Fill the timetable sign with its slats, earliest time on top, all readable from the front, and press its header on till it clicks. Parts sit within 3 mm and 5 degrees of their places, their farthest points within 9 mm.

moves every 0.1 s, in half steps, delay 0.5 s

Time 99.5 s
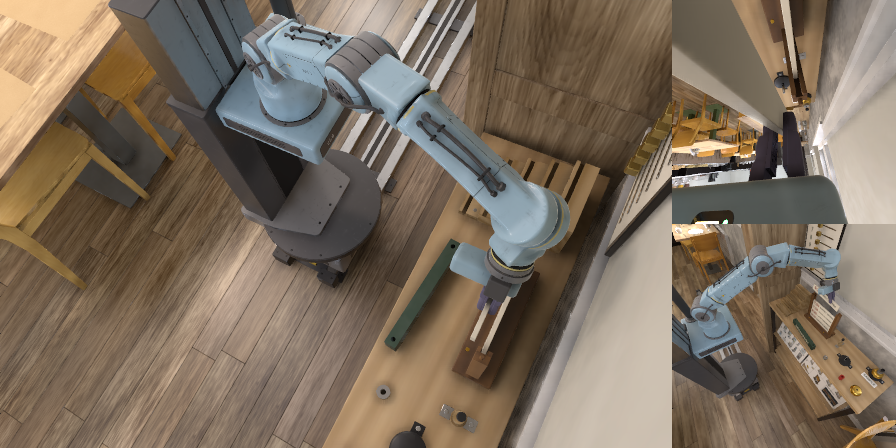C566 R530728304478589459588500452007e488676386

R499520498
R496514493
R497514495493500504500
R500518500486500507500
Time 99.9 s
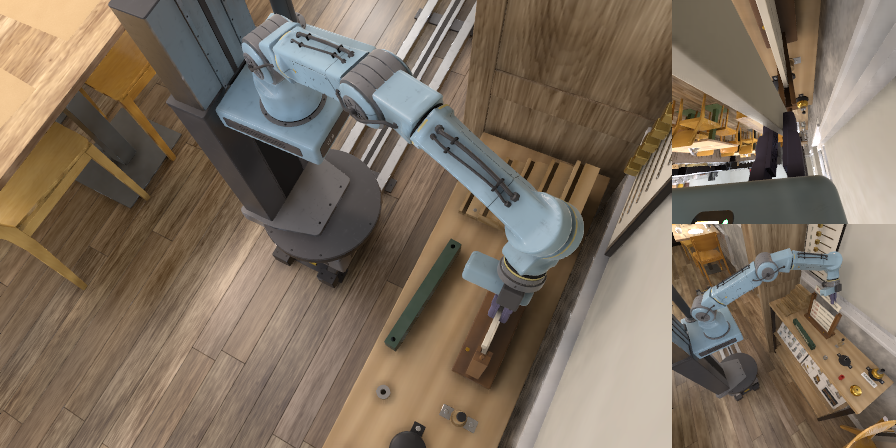C566 R535733301477588459588501452007e493685383

R500526502488500506500e501496504
R501534502e499504498
R501532502
R501524502500500500512
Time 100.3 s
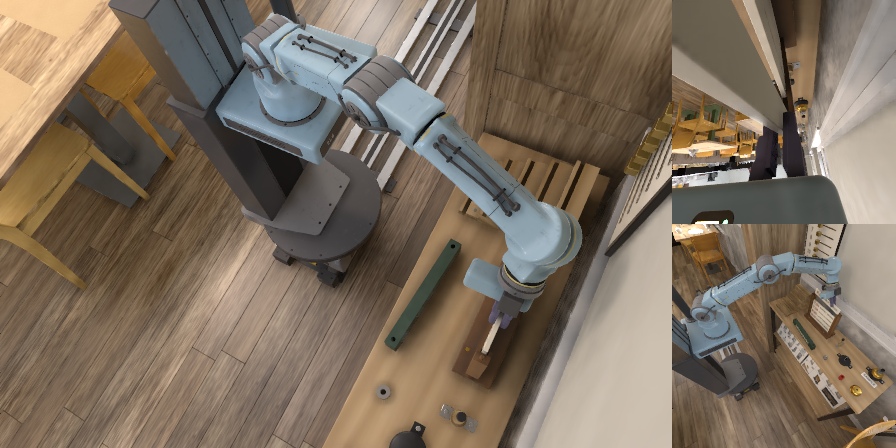C566 R535738300477588459588501452007e493687382

R502514500
R505504497
hold
hold
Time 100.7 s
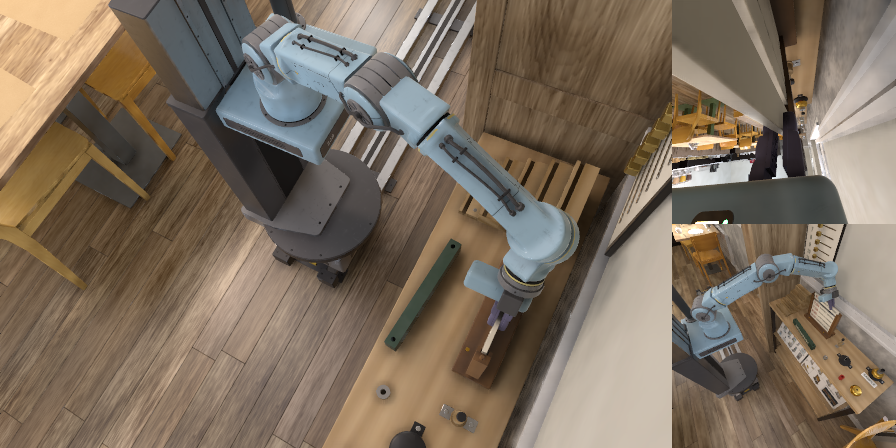C566 R535744301474584453588501452007e494686383

hold
hold
hold
R500484500
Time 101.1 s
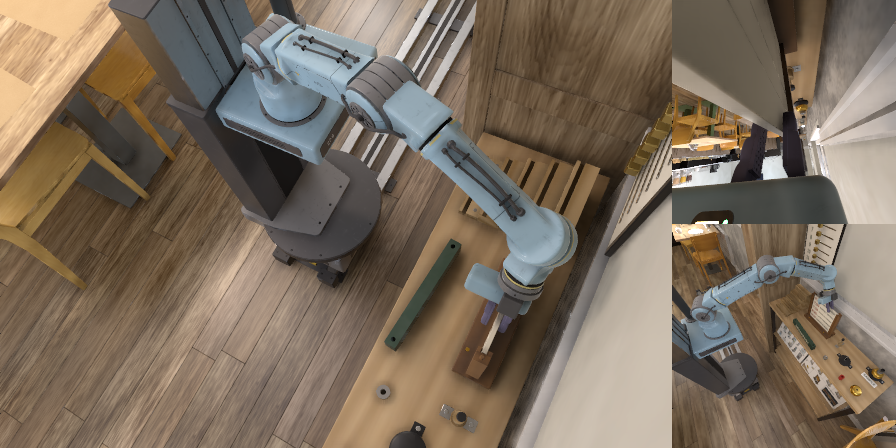C566 R536747301474584453588501452019e495688383

R500468500
R495448503
R490436506500500500503
R483442512500502500500
R476458517500504500505
R469492519500504502500
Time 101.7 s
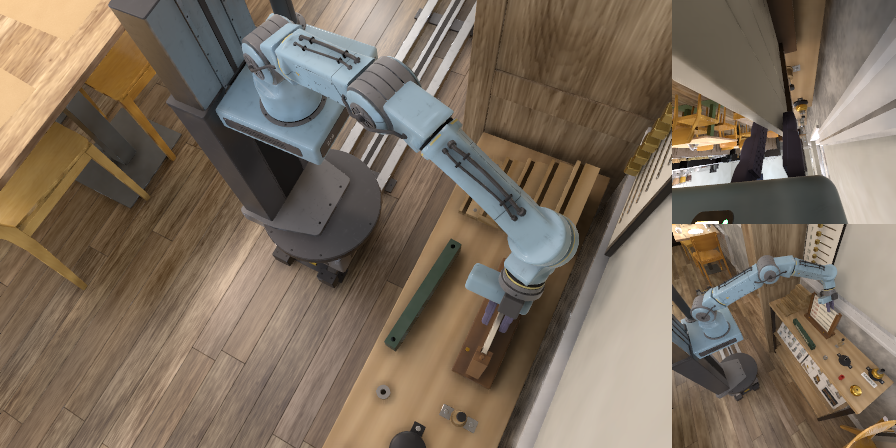C566 R536746300474584453588501452019e495688383

R466522521500504502505
R465554525500504500500
R463574526500506500505
R461586526500506500500e486490499
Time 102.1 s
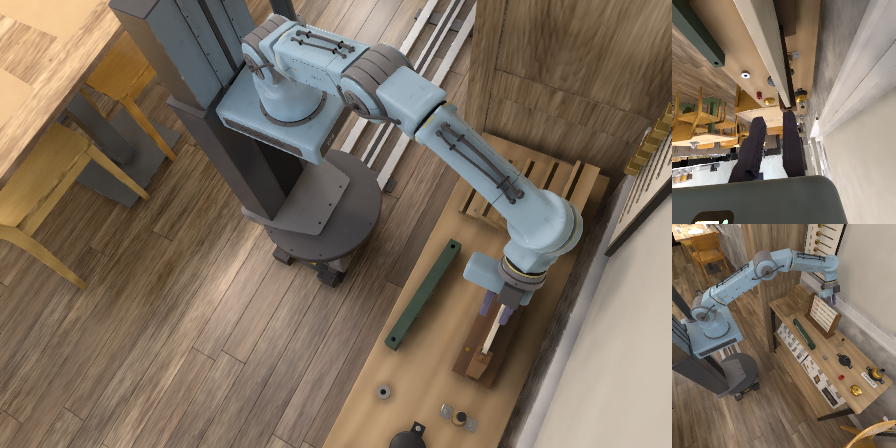C566 R534733302473584453587500451022e493682386

R464590524500504500505e491498494
R463590526500504500500e499504496
R465586527500504502504e505510495
R468578523500504502500
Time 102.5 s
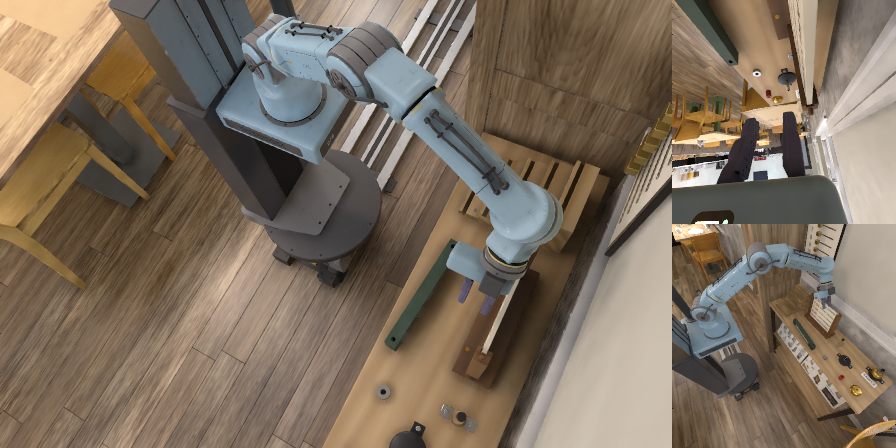C566 R527737307472584453586501449029e488674389

R471568518500504500500
R478552515
R488532509500502500500
R495514505
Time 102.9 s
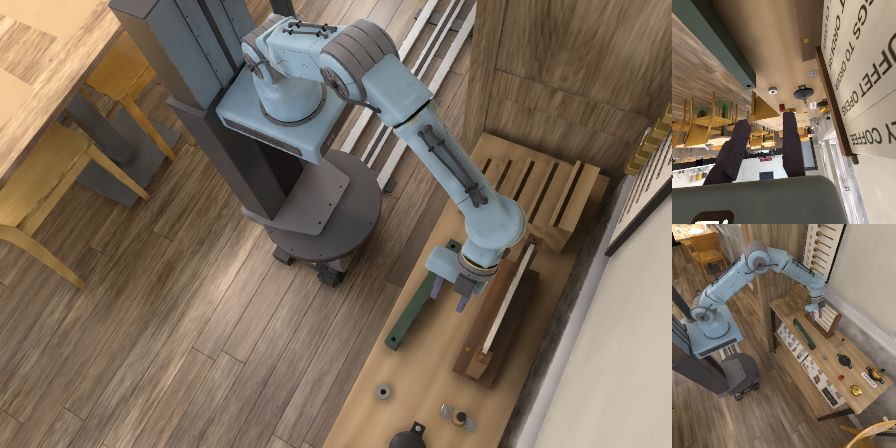C566 R519757312470584454584500446039e487673389

hold
hold
R500500500
hold
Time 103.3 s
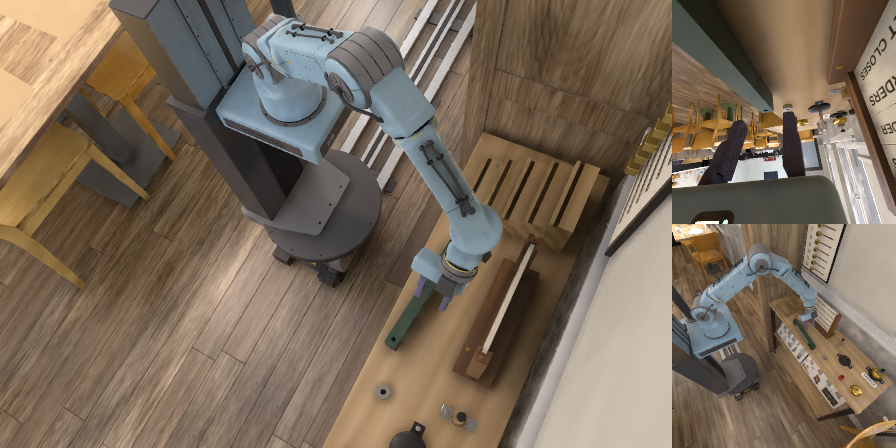C566 R512772317468583455582501443043e488675388

hold
hold
R495506511
R491514522
R487526530
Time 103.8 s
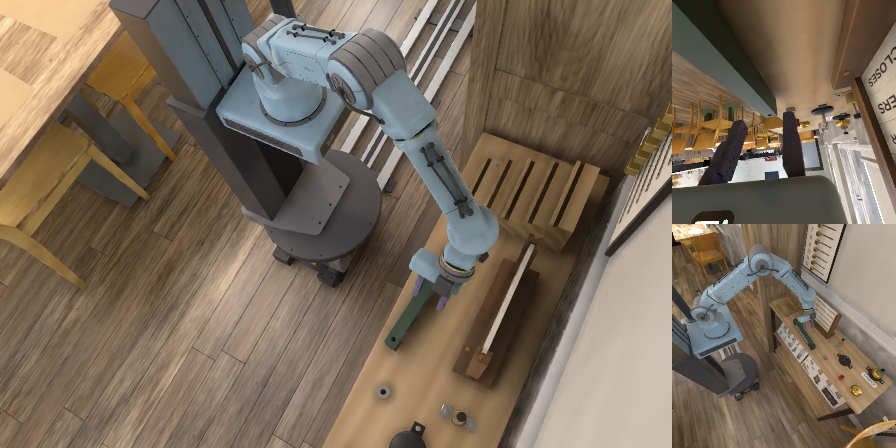C566 R512774317468583455582501443043e489676387

R485540529
R489550520
R496552509e513526489
R495540503
R493526503
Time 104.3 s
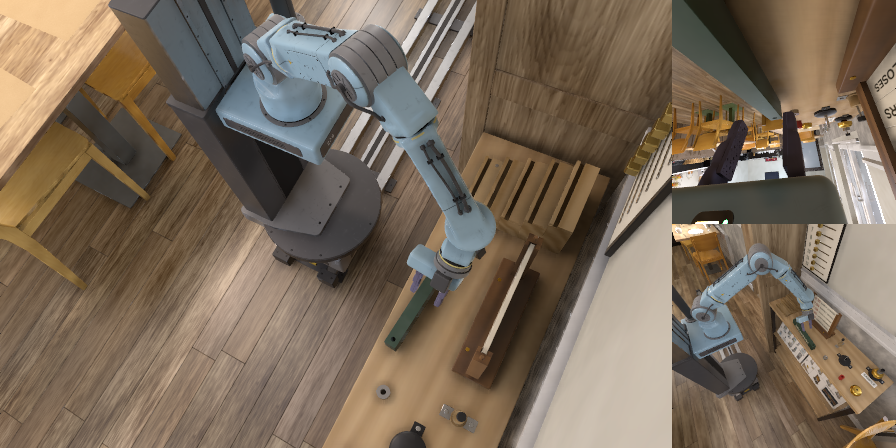C566 R510776321468583455582501443043e489675388

R497512503
hold
hold
R500500500500500500460
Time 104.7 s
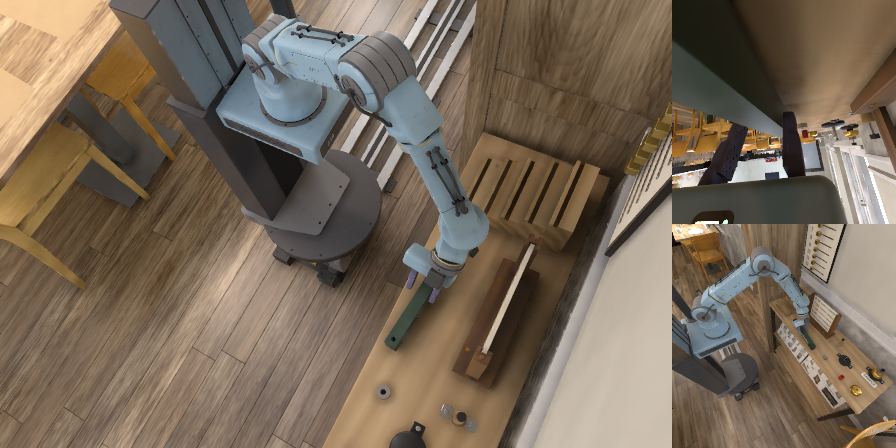C566 R508786324468583455582501443043e492679388

R500500500500500500460
R498500500500500500460
R498500500500500500468
hold
R500500500
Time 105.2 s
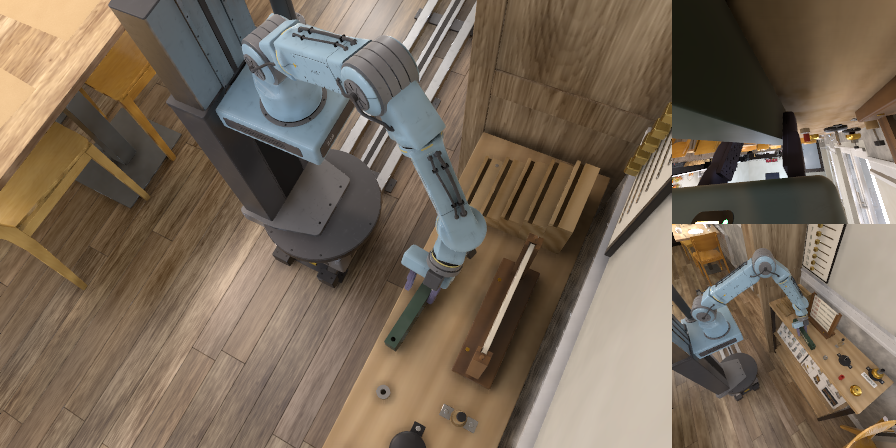C566 R508789325468583455582501443043e493681387

hold
hold
R495486503
R490472506
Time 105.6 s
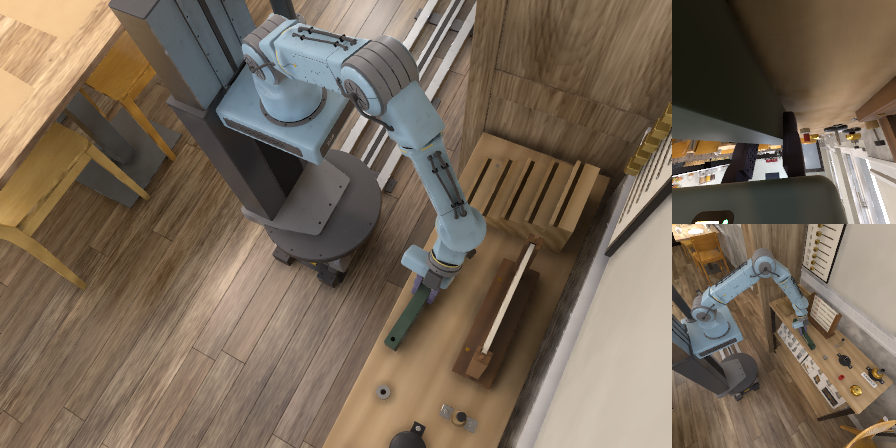C566 R507789325468583455582501443026e493681387

R493458504
R504450501500498500500
R522438495
R536426488500496500500
R545418484500494500500
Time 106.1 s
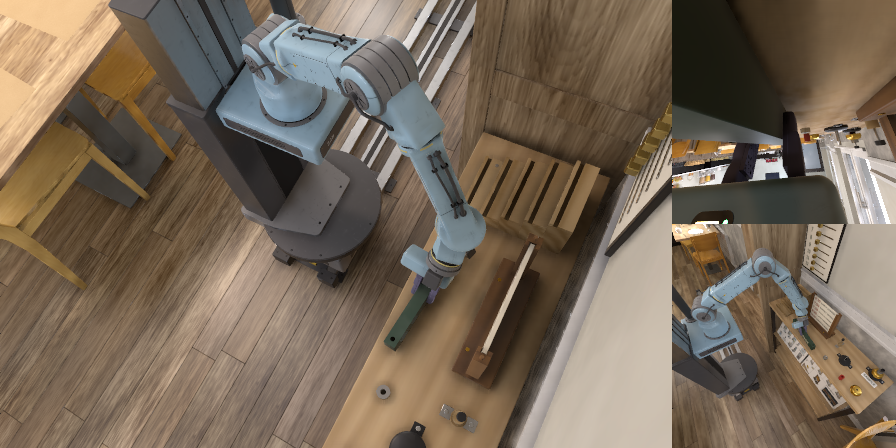C566 R507788325468583455582501443025e493680388

R547412482500494500500
R549410483500496500500e490484508
R552410481500496500500
R550410479500494500500
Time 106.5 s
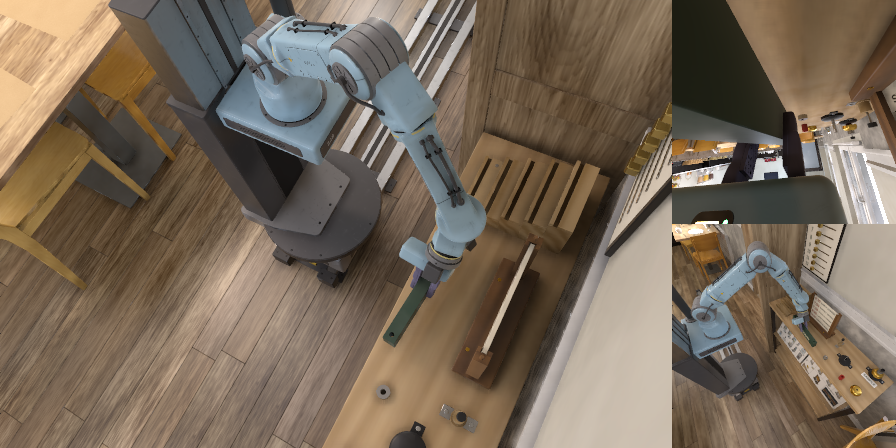C566 R508777325469583454583500444025e489673391

R549414483498494500500
R545420484498496500500
R539430484500496500500
R527448488500496500500
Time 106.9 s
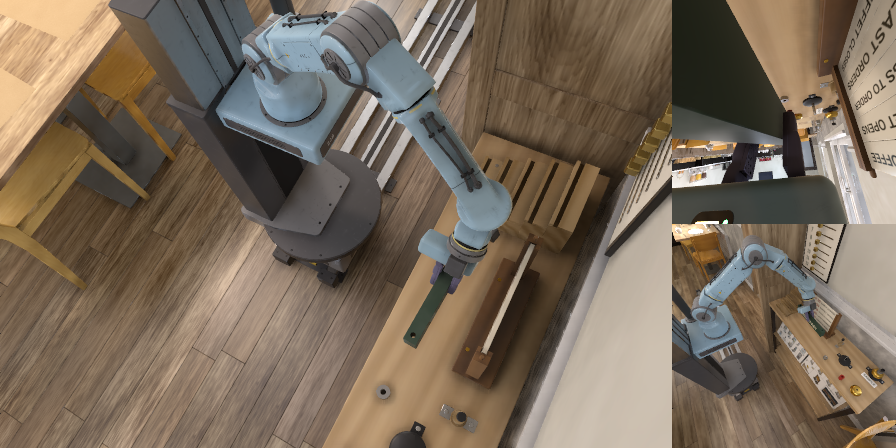C566 R518758321470583454585501447025e487668394

R518466494
R509482496
hold
hold
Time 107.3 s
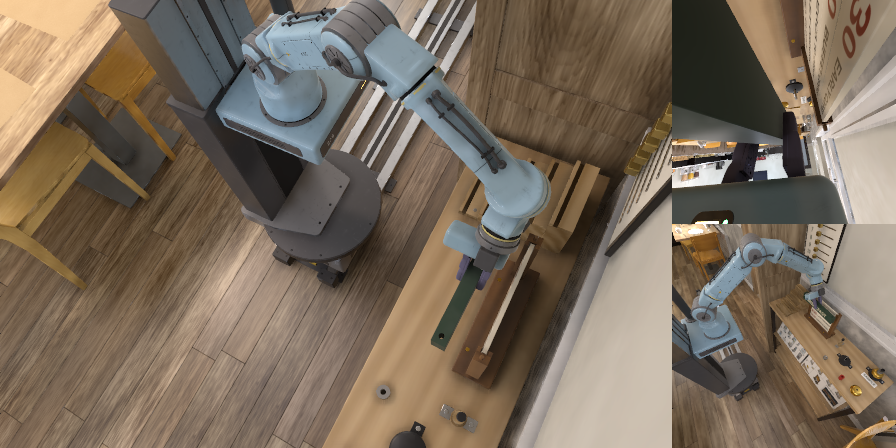C566 R529739317472583452587500450025e488668395

hold
hold
hold
hold
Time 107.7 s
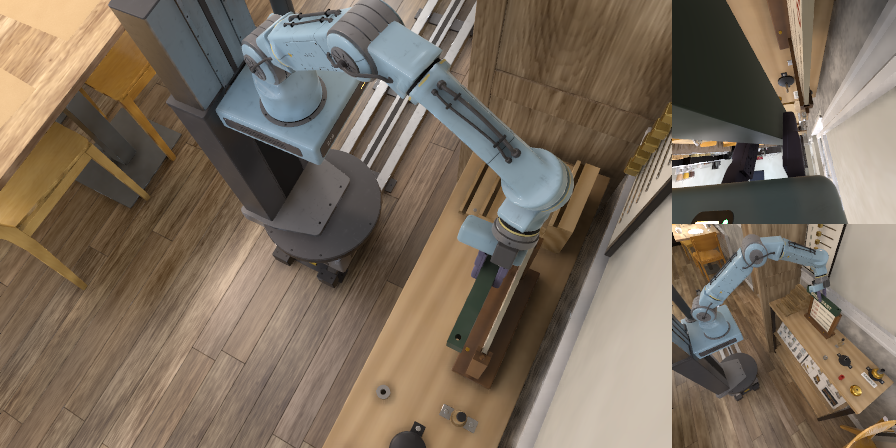C566 R534731316473583452588500452025e490669395

R514500495
R527502488500500502500
R540504478
R545506475
R533512483500498500500
R516518491
R505510495
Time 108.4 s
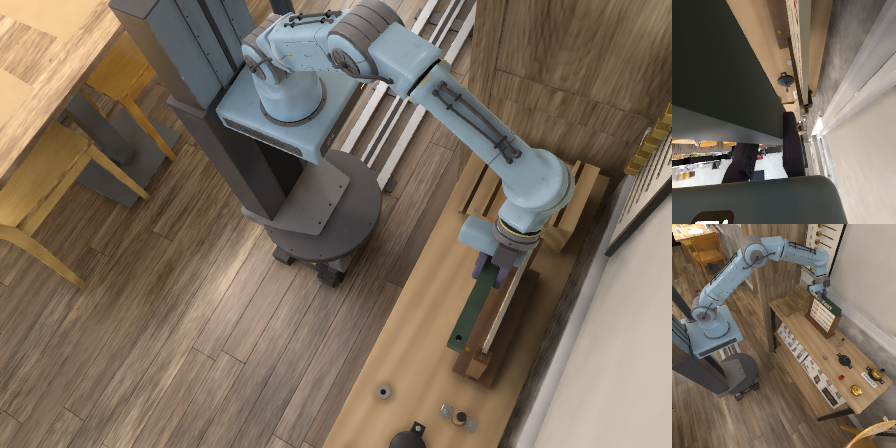C566 R535731315473583452588500452025e491670395

R502504499
hold
hold
hold
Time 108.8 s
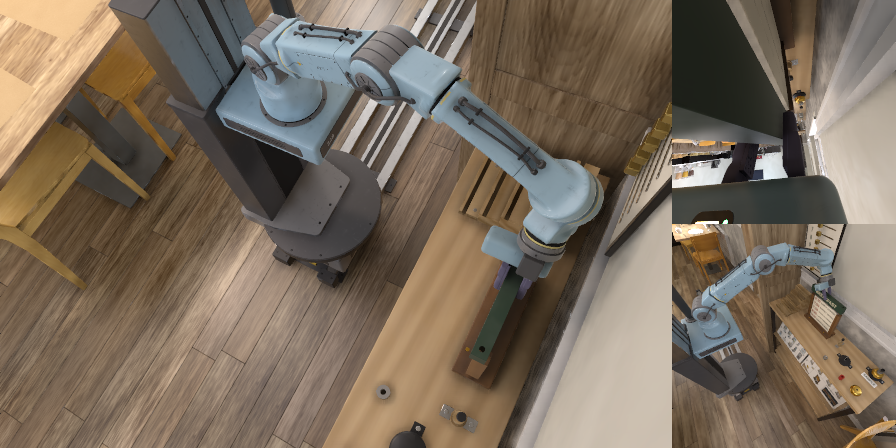C566 R543733311472583452588501452025e498681391

R500500500
R498502500
R498506500
R500508500
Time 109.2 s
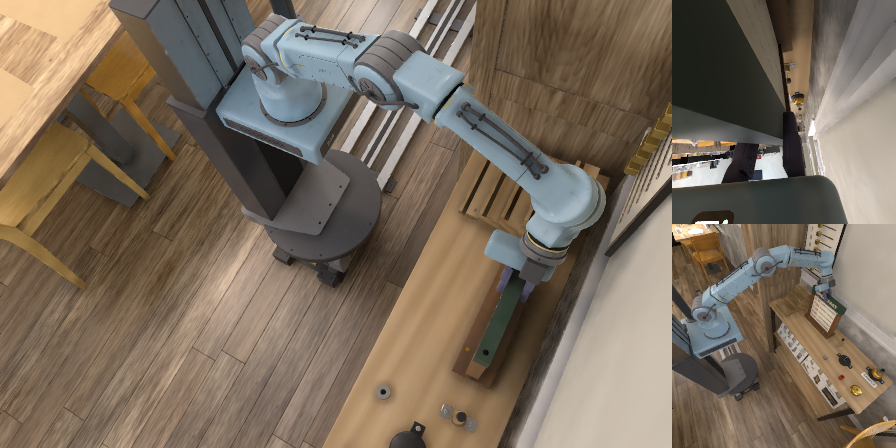C566 R544734310473583452588501452025e498682391

R500510502
R500512502
R500510500
R500510500
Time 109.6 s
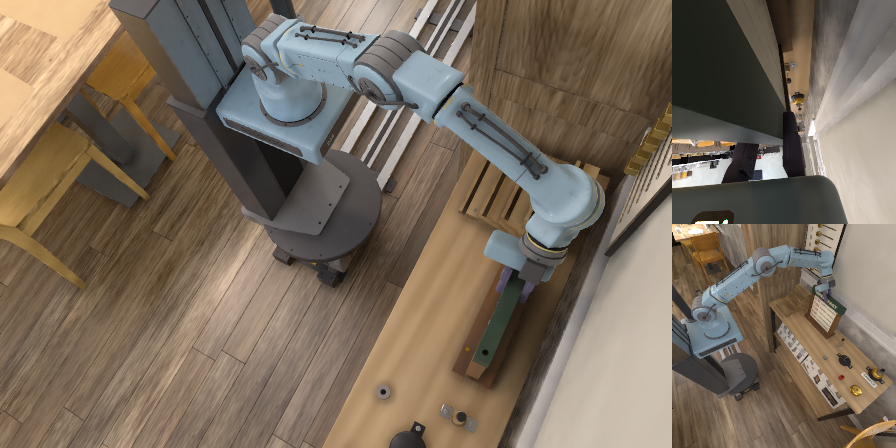C566 R543735310473583452588501452025e498682391

R500512500
R500514500
R500518500
R500524500
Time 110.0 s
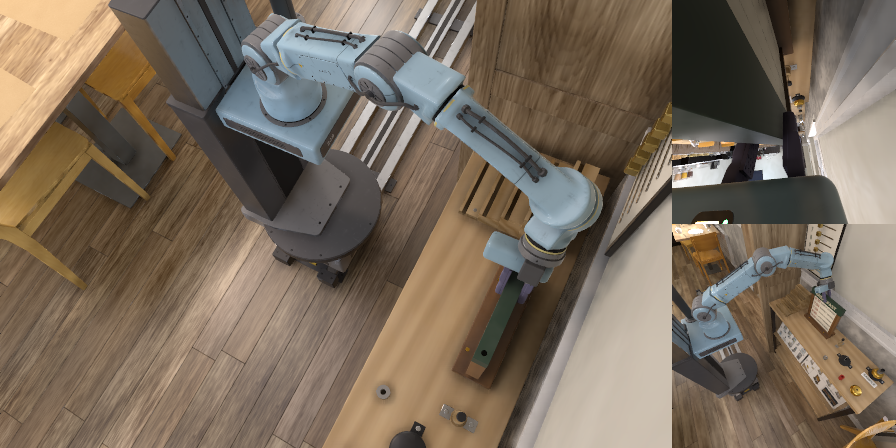C566 R543737310473583452588501452025e498682391

R500526502
R500530500
R500500500
hold
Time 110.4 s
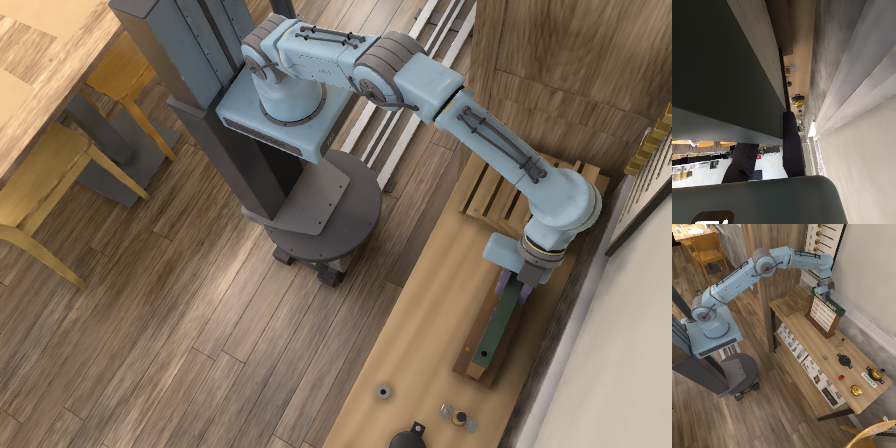C566 R543738310473583451588501452025e499683390

hold
hold
hold
hold
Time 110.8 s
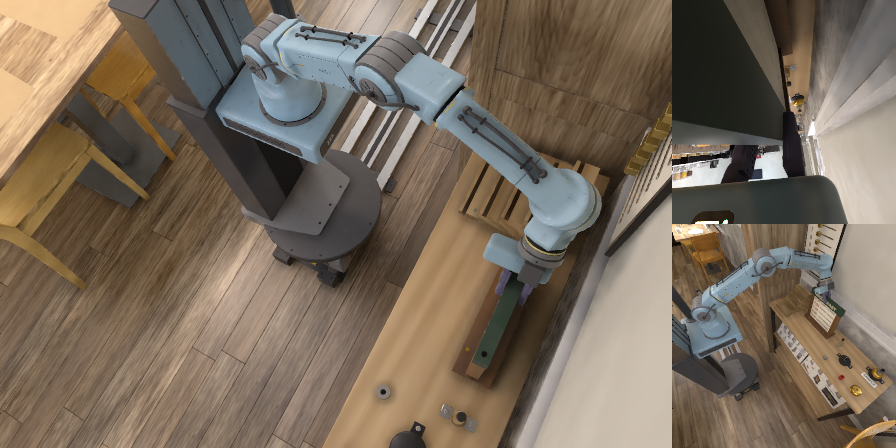C566 R544738310473583451588501452026e499683391

R500500502502502500519
hold
R502502500502500500500
R502500499
R502486499
R502468499
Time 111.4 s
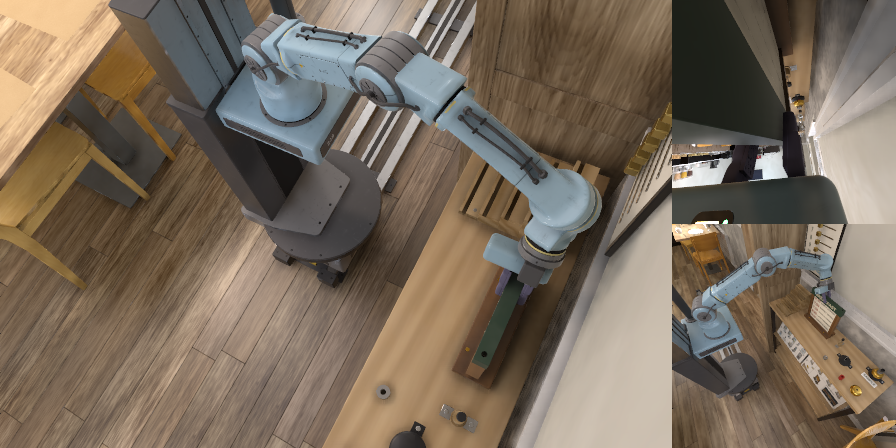C566 R544738310473583451588501452025e499683391

R502450500
R500440500
R486450507500500500503
R467466517500500500508
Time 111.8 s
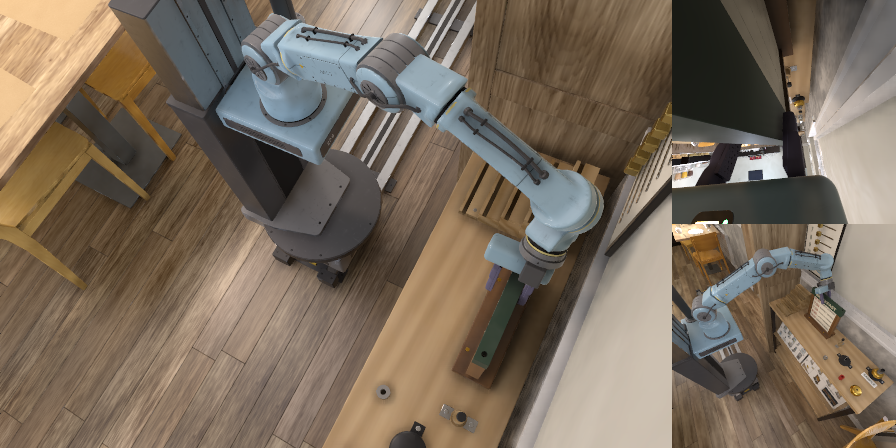C566 R544738310472583452588501452045e499684390

R448480529
R434488536500500500507
R427490540
R427490540
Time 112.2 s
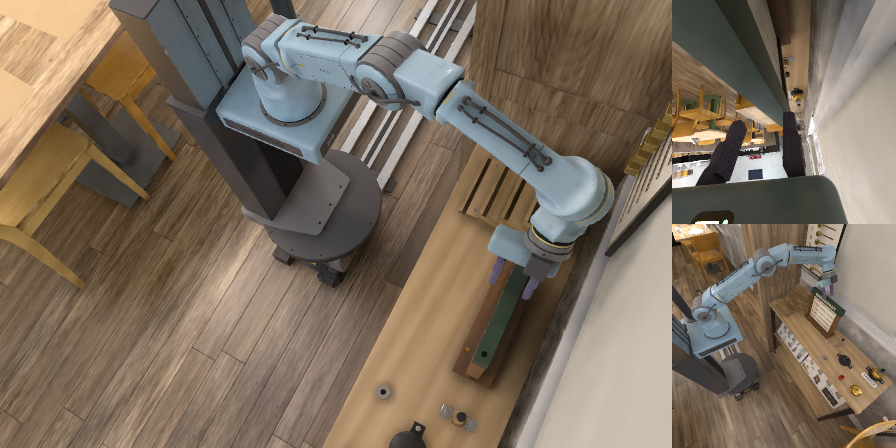C566 R544727310472583452588501452045e499683391

R443494534e453448526
R462496522e466468515
R479498510
R493500504500500500503
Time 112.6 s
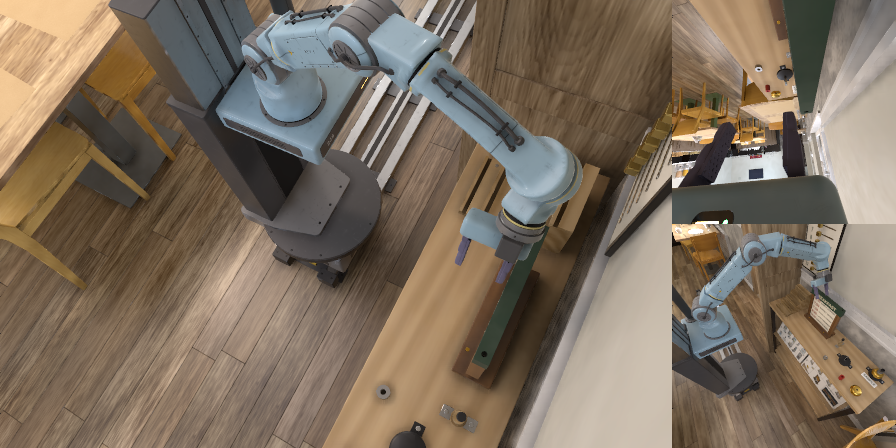C566 R532723316472583452588501452058e490668397

hold
hold
hold
hold
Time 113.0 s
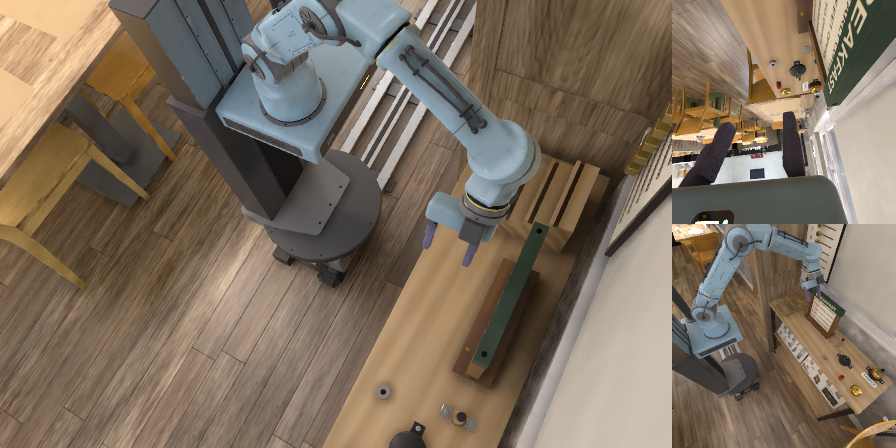C566 R521721323473583452588501452058e480656403

hold
hold
hold
hold
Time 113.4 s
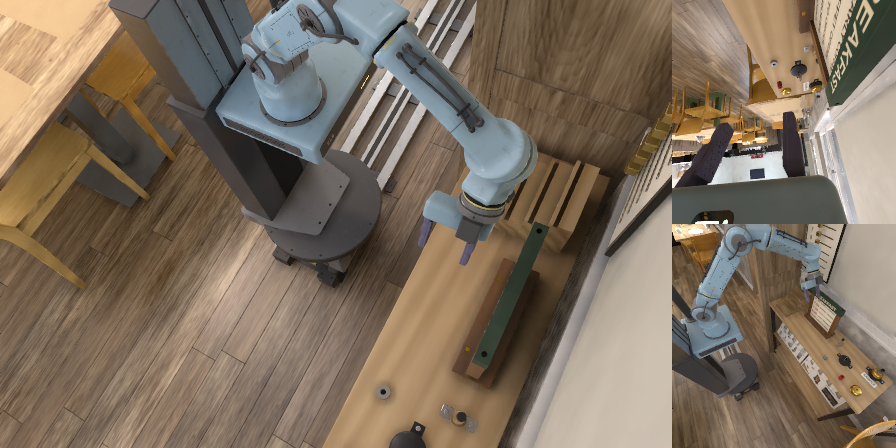C566 R520721323473583452588501452061e479656404

hold
hold
hold
hold
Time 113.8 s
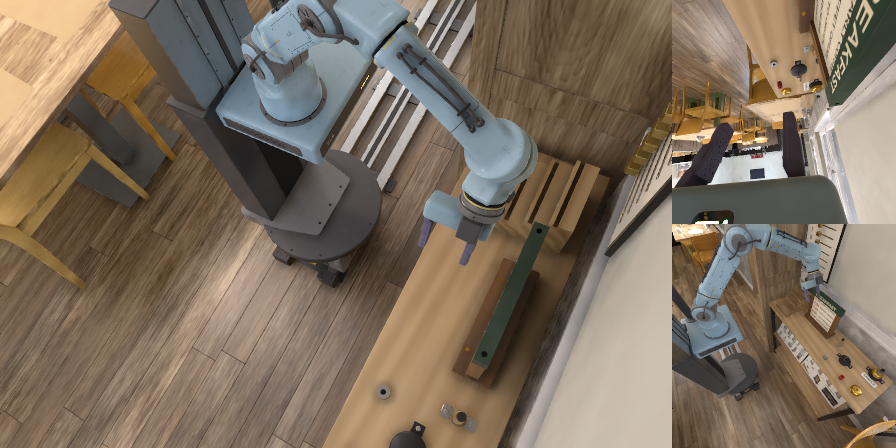C566 R520721323473583452588501452061e479656404

hold
hold
hold
hold
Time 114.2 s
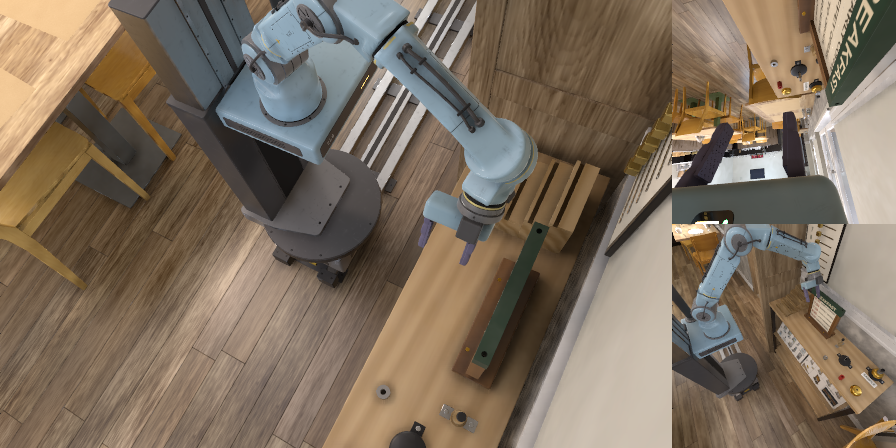C566 R520721323473583452588501452061e479656404

done
